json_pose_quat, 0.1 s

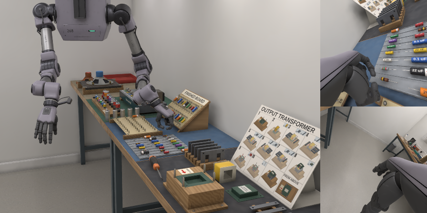R 621 -38 901, 0 -1 -100, 100 0 0, 96, tips 15 -12 123, 26 105 124, 5 106 125, -16 106 122, -40 102 103. L 315 481 841, 3 3 -100, -40 -92 -4, 5, tips 16 -32 108, 22 -60 109, 5 -44 74, -11 -40 66, -27 -38 59. Base. Camera 2290 503 1516, -96 -3 -27, -3 100 1
{"right": {"position": [0.621, -0.038, 0.901], "rotation": [0.005, 0.707, 0.707, -0.003], "gripper": 0.096, "thumb": [0.015, -0.012, 0.123], "index": [0.026, 0.105, 0.124], "middle": [0.005, 0.106, 0.125], "ring": [-0.016, 0.106, 0.122], "little": [-0.040, 0.102, 0.103]}, "left": {"position": [0.315, 0.481, 0.841], "rotation": [0.018, -0.979, 0.204, -0.010], "gripper": 0.005, "thumb": [0.016, -0.032, 0.108], "index": [0.022, -0.060, 0.109], "middle": [0.005, -0.044, 0.074], "ring": [-0.011, -0.040, 0.066], "little": [-0.027, -0.038, 0.059]}, "base": [0.000, 0.000, 0.000]}

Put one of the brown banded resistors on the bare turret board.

{"left": {"position": [0.326, 0.481, 0.830], "rotation": [0.017, -0.973, 0.229, -0.010], "gripper": 0.002, "thumb": [0.016, -0.035, 0.107], "index": [0.022, -0.058, 0.108], "middle": [0.005, -0.044, 0.072], "ring": [-0.011, -0.040, 0.065], "little": [-0.027, -0.038, 0.058]}}
